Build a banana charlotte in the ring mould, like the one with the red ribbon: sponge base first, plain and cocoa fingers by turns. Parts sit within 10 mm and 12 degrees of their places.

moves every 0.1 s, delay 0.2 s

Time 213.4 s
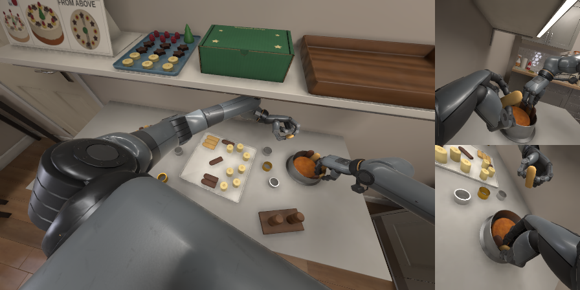C556 R609648308507599493455510589008t517532623i524557625m506557625r487540563e622556213 L578627344543551426410530469012t517475608i526435609m506456571r487460563e464592325 E530556

Rt500499500i500501500m500501500 L500511489495501502500
Rt500498500i500502500m500502500 L500510490495501502500
Rt500497500i500503500m500503500 L500506494
R500498500t500497500i500503500m500504500 L500502498
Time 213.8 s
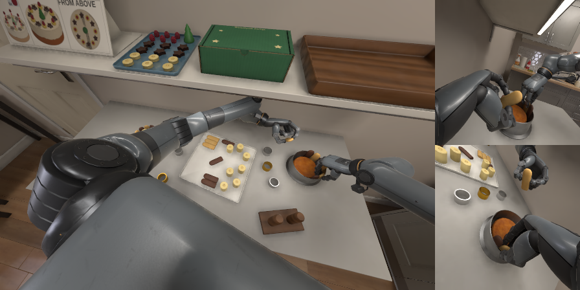C556 R609648308507599493455510589010t516531624i524557625m506557625r487540563e622556213 L578631340541548422409526468012t517475608i526435609m506456571r487460563e465593323 E530556

R500490500t500493500i501510500m500510500r500500501
R499481501t500495500r500500502
R494478504504500499500t500498500r500500503
R486479508508501499500
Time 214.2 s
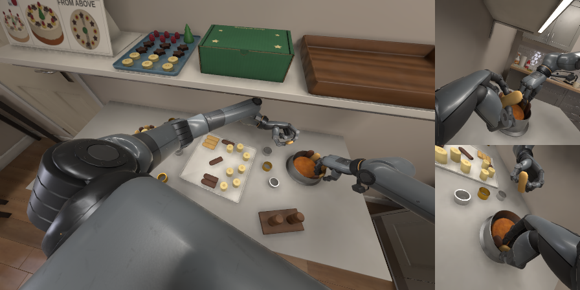C556 R609645308507599493455510589023t516525624i525565625m506565625r487540564e622554212 L578632339540547421409525468012t517475608i526435609m506456571r487460563e465594323 E530556

R473479514515502498500
R462478520521502497500i500500499e497525480
R455477523524502497500e491551479
R454476524525502496500
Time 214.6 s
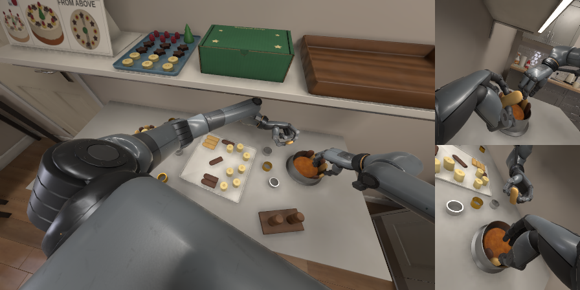C556 R599634315511598513457493590027t516525624i525568625m506568625r487540567e622557206 L578632339540547421409525468012t517475608i526435609m506456571r487460563e465594323 E530556

R455476525526503495500
R455477525526503495500
R465482520521503496500
R478488512514502497500
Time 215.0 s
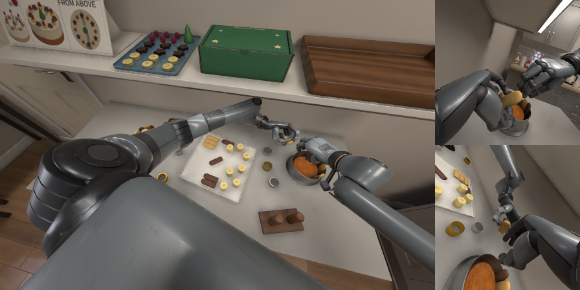C556 R582624326517588544459466585027t516525624i525568624m506568625r487540567e612585202 L578632339540547422409525468012t517475608i526435609m506456571r487460563e465594323 E530556

R490495506507501498500 Lt501498500i500503499m500500499
R496499502
hold
R500500500
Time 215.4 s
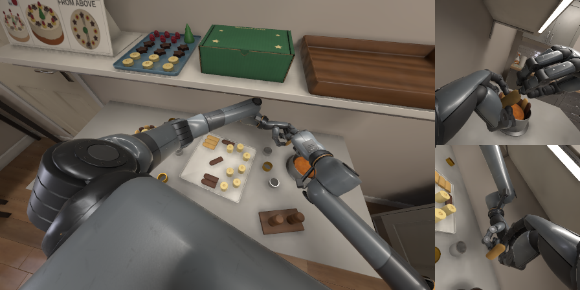C556 R574619331522578558459453579027t516525624i525568624m506568625r487540567e605596202 L578632339540547422409525468012t517475608i526436609m506456570r487460563e466594323 E530556

hold
hold
R499499503495501498500t500504500i500498500m500496499
R497499506490502496500t501503499i500500501m500498499
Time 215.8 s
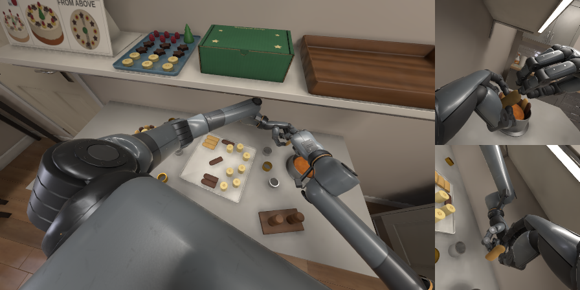C556 R573619331522578558459453578027t516525624i525568624m506568625r487540567e605596202 L578632339540547422409525468012t518475608i526436609m506456570r487460563e466594323 E530556

R496499508486502495500t501503499i500499500m500498499r500500498
R496500509485502495500t500502500i500497500m500499500r500500501
R499505508489501496500i500498499r500500499
R502510506t500501500r500500498
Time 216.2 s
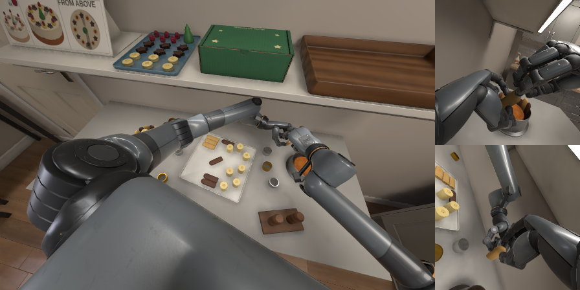C556 R573619334528585545459469586022t517528623i525567625m506566624r487540566e610589214 L578632339540547422409525468012t518475608i526436609m506456570r487460563e465594323 E530556

R503511504t500499500r500500501
R503509502t500501500i500499501m500499500r500501500
R502505501r500500499
Rt500500501i500500501r500500501
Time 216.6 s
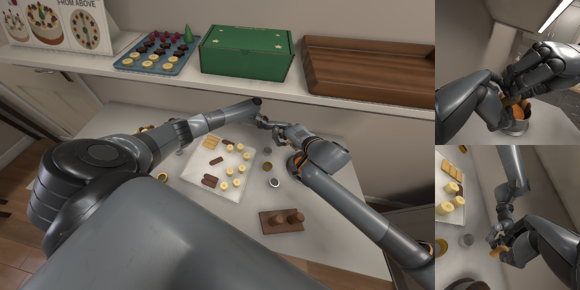C556 R573624336530587538459476588020t517529623i525566624m506565624r487540566e610589217 L578632339540547422409525468012t518475608i526436609m506456570r487460563e465594323 E530556

Ri500499500
Rt500499500
hold
hold
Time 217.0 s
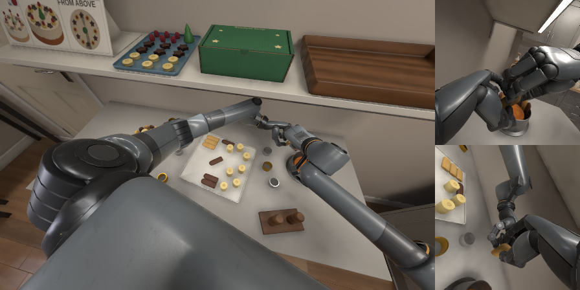C556 R574624336530587538459476588019t517529624i525565625m506564624r487540567e610589217 L578632339540547422409525468012t518475608i526436609m506456570r487460563e466594323 E530556

Rt500505500i499494500m500496500
hold
Rt500505500i499494499m500496500
Rt500505500i499494499m500496500
Rt500499500i500499500m500496500
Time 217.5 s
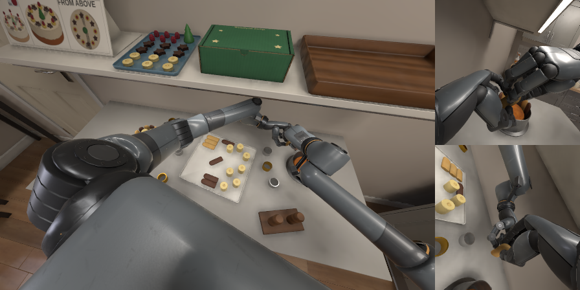C556 R574624336530587538459476588010t517533624i525559625m506560624r487540567e610589217 L578632339540547422409525468012t518475608i526436609m506456570r487460563e466594323 E530556

Rt500499500m500495500
Rt501505499i500498500m500500499r500500499
Ri500498499r500500498 Lt500497498
Rr500500497
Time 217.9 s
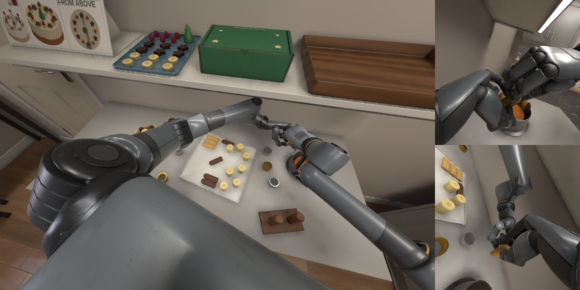C556 R574624336530587538459476588009t517532624i524558625m506558625r487540567e610589217 L578632339540547421409525468011t518474608i525437609m506456570r487460563e466594323 E530556

Rm500499500
Rt500504499
hold
hold
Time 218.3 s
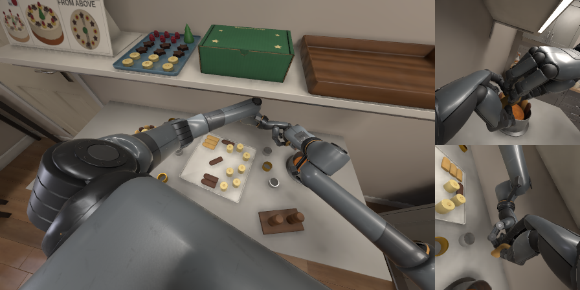C556 R574624336530587538459476588008t517534624i525558625m506559625r487540564e610589217 L578632339540547421409525468010t517473607i526436609m506456570r487460563e465594323 E530556

Lt500499500i500501500
Lt500501500i500501500
Li500499500
Lt500502500i500498500
Lt500503500i500497500
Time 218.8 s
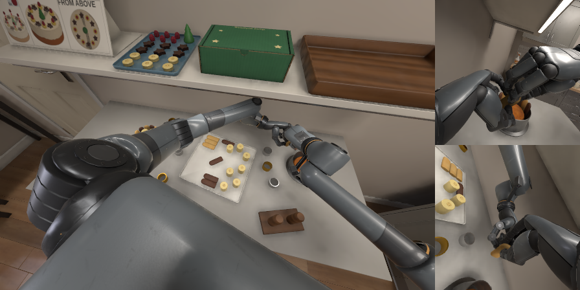C556 R574624336530587538459476588008t517534624i525558625m506559625r487540564e610589217 L578632339540547421409525468011t517474608i526436609m506456570r487460563e465594323 E530556

Lt500503500i500497500
Lt500504500i500496500
Lt500502500i500496500m500500502r500500502
Lm500500504r500500503
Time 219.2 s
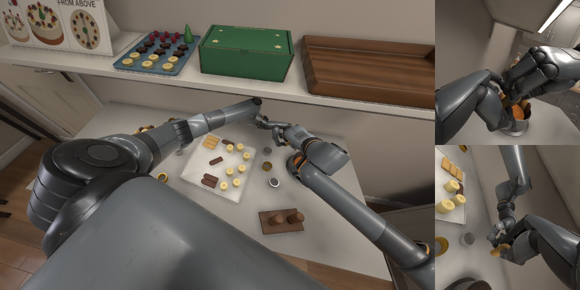C556 R574624336530587538459476588008t517534624i525558625m506559625r487540564e610589217 L578632339540547422409525468017t517477607i526432609m506456570r487460563e465594323 E530556

Lm500500504r500500503
Lr500500502
hold
R500498498 L498499502m500500501
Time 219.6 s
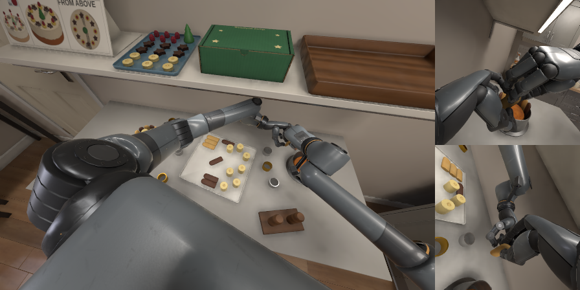C556 R574624336530587538459476588008t517534624i525558625m506559625r487540564e610589217 L578632339540547422409525468019t517479608i526429609m506457574r487460566e465594323 E530556

R500496494 L496498507
R503495489498503501500 L491498510501501500500
R508497484495509503500 L485499511503504502500
R516500480492517507500 L474503507508510504500
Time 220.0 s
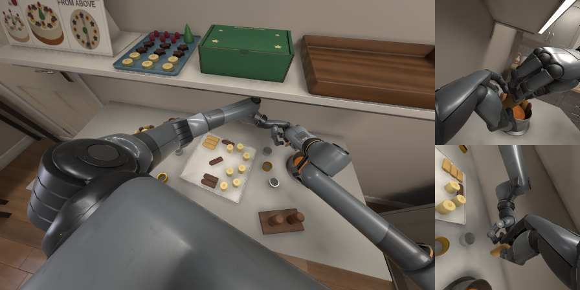C556 R575623333530588536462477590008t517534624i525558625m506559625r487540564e611588215 L575631342539548421408525470019t517479608i526429609m506457575r487460566e465593323 E530556

R523504478489525512500 L461508500515516505500
R528507476487530515500e501499492 L452512493519520506500
R530509474488532517500 L447514491521523506500
R530508474490531517500 L445514490522524504500e468488507
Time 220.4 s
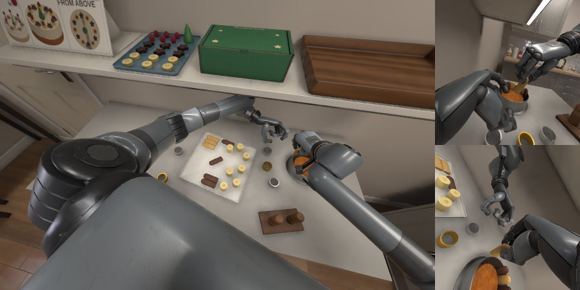C556 R585625322521597510502489599008t517534624i525558625m506559625r487540564e611588211 L557636342516568428402521498019t517478608i526429609m506457575r487460566e458590326 E530556

R530508474492530518500 L444514489523524502500e464488505
R525506479495524515500 L444515489523524500500e461490500
R516504487497515509500 L444515488523524498500e458491496
R507502494499508504500 L442516488522525496500e456490493
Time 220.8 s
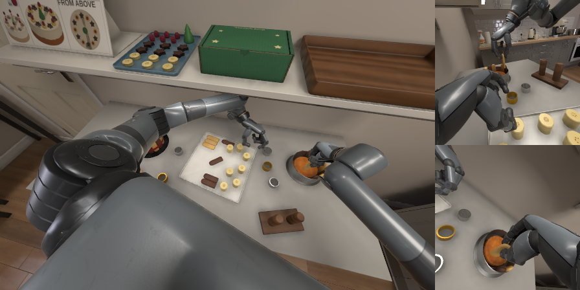C556 R595629312499600497539503592008t517534624i525558625m506559625r487540564e610589204 L535642339496587451407514533019t517478608i526429609m506457575r487460566e442585328 E530556

L442516489521524494500e454488489
L443516489520523492500
L447515489519522491500
L457512491515518492500
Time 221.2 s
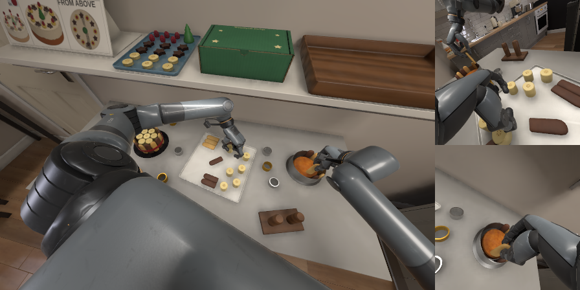C556 R596629311495600496545506589008t517534624i525558625m506559625r487540564e610589203 L507650335494599488429504570019t517478608i526429609m506457575r487460566e422580324 E530556

L474507494508511495500
L488503498503505498500
hold
hold
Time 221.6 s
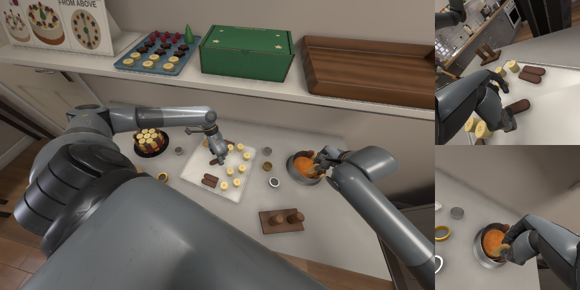C556 R596629311496600496545506589008t517534624i525558625m506559625r487540564e610589203 L497653334500600500440500580019t517478608i526429609m506457575r487460566e411575319 E530556

L501500499500500500500
L500500499
hold
hold
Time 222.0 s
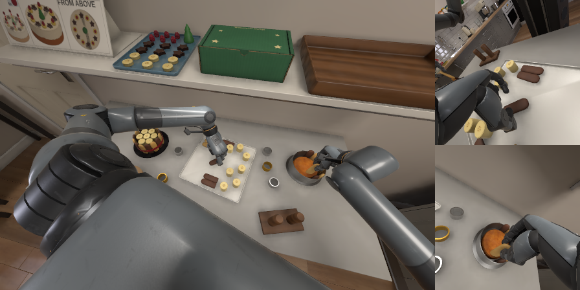C556 R596629311496600496545506589008t517534624i525558625m506559625r487540564e610589203 L497653334500600500440500580019t517478608i526429609m506457575r487460566e411575319 E530556

R500504500499500499500 L500503501
R500509500498501499500 L501508501
R499515500498502498500 L502515501
R499520499498502498500 L502520502
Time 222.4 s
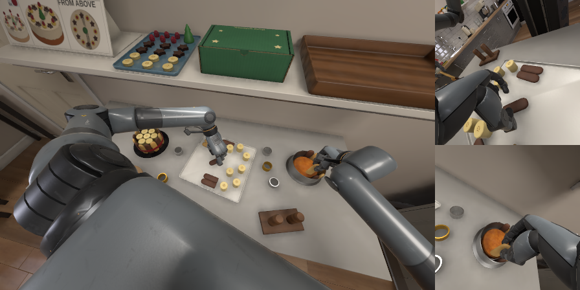C556 R596632311497600494546507589008t517534624i525558625m506559625r487540564e610590204 L497656334500600500440500580019t517478608i526429609m506457575r487460566e412576319 E530556

R499520497498501499500 L502519502
R499517496498500500500 L502514501
R500515497 L501510500
R500513498 L500506500
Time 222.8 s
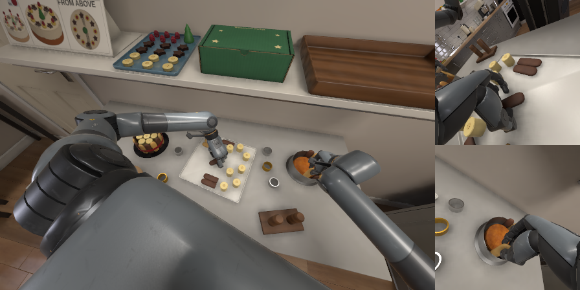C556 R596640310498600491547509588008t517534624i525558625m506559625r487540564e608592204 L498663335500600500440500580019t517478608i526429609m506457575r487460566e415581318 E530556

R500509498
R500504499
R500502500
hold
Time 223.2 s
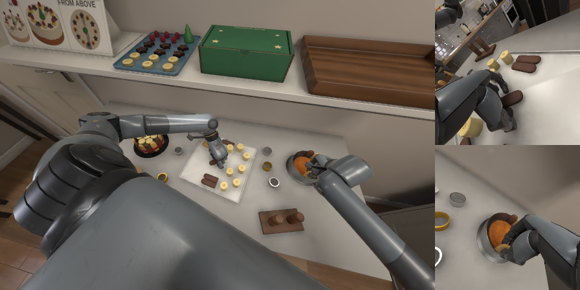C556 R596643309498600491547509588008t517534624i525558625m506559625r487540564e607594203 L498664335500600500440500580019t517478607i526429609m506457575r487460566e415582318 E530556

R500501500
R500501500
R500502500
hold
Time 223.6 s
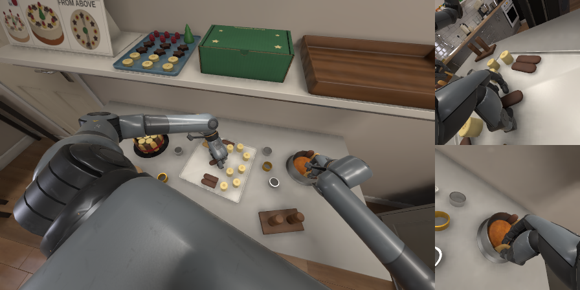C556 R596644309498600491547509588008t517534624i525558625m506559625r487540564e607594203 L498664335500600500440500580019t517478608i526429609m506457575r487460566e415582318 E530556

R500501499
R500501499
R500502500
R500502500
